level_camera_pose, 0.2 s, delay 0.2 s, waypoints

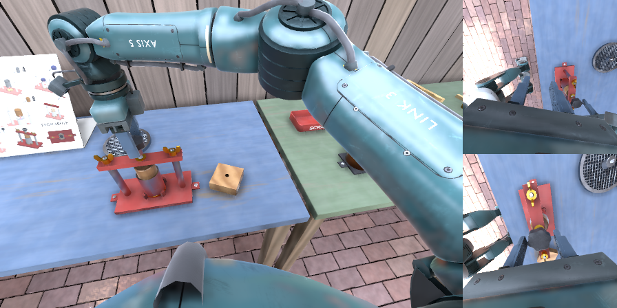R -213 290 325, 1 100 0, -22 0 98, 54. L -358 171 168, 1 100 -1, 16 1 99, 40. Base. Camera 1328, 0 71 71, 100 0 0
R447572331501600500478500598054 L410543292501600499516501599040 B500500500

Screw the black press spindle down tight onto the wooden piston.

R447572331501600501409501540054 L410543292500600500516500599040
